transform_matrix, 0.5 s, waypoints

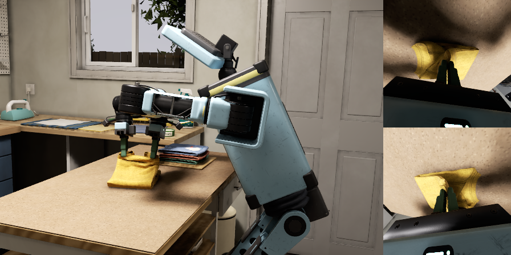R 514 -6 940, -10 27 -96, 4 -96 -27, 6. L 394 -6 941, 8 26 -96, -3 96 26, 5. Base. Camera 8 1483 1291, 15 -98 -15, -99 -16 3
right matrix: 0.994 0.036 -0.101 0.514 0.062 -0.962 0.266 -0.006 -0.088 -0.271 -0.959 0.940; gripper: 0.006
left matrix: -0.996 -0.035 0.082 0.394 -0.012 0.965 0.263 -0.006 -0.088 0.261 -0.961 0.941; gripper: 0.005
base: 0.000 0.000 0.000

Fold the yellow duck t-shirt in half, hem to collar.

right matrix: 0.994 0.037 -0.103 0.514 0.072 -0.928 0.366 -0.023 -0.082 -0.371 -0.925 0.917
left matrix: -0.996 -0.031 0.088 0.394 0.004 0.930 0.369 -0.022 -0.093 0.367 -0.925 0.918; gripper: 0.006
